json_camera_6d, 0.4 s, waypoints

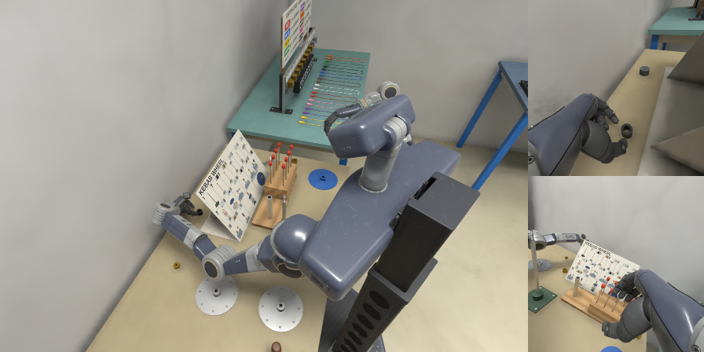R 283 -160 1096, -28 85 45, -95 -31 -1, 50, tips 15 14 124, 21 80 125, 4 79 126, -12 80 122, -28 82 109. L -314 152 1255, 48 44 76, 45 62 -65, 17, tips 15 -25 124, 15 -70 124, 6 -44 74, -10 -40 66, -21 -39 59. Base. Camera 1753, -4 -71 -71
{"right": {"position": [0.283, -0.160, 1.096], "rotation": [-0.133, 0.431, -0.892, -0.951, -0.308, -0.007], "gripper": 0.050, "thumb": [0.015, 0.014, 0.124], "index": [0.021, 0.080, 0.125], "middle": [0.004, 0.079, 0.126], "ring": [-0.012, 0.080, 0.122], "little": [-0.028, 0.082, 0.109]}, "left": {"position": [-0.314, 0.152, 1.255], "rotation": [0.754, -0.650, -0.100, 0.447, 0.618, -0.646], "gripper": 0.017, "thumb": [0.015, -0.025, 0.124], "index": [0.015, -0.070, 0.124], "middle": [0.006, -0.044, 0.074], "ring": [-0.010, -0.040, 0.066], "little": [-0.021, -0.039, 0.059]}, "base": [0.000, 0.000, 0.000]}

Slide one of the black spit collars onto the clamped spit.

{"right": {"position": [0.283, -0.160, 1.096], "rotation": [-0.133, 0.431, -0.893, -0.951, -0.308, -0.007], "gripper": 0.050, "thumb": [0.015, 0.014, 0.124], "index": [0.021, 0.079, 0.126], "middle": [0.004, 0.079, 0.126], "ring": [-0.012, 0.080, 0.122], "little": [-0.028, 0.082, 0.109]}, "left": {"position": [-0.300, 0.159, 1.285], "rotation": [0.754, -0.649, -0.098, 0.449, 0.619, -0.644], "gripper": 0.024, "thumb": [0.015, -0.020, 0.124], "index": [0.015, -0.074, 0.125], "middle": [0.006, -0.044, 0.074], "ring": [-0.010, -0.040, 0.066], "little": [-0.021, -0.039, 0.060]}, "base": [0.000, 0.000, 0.000]}
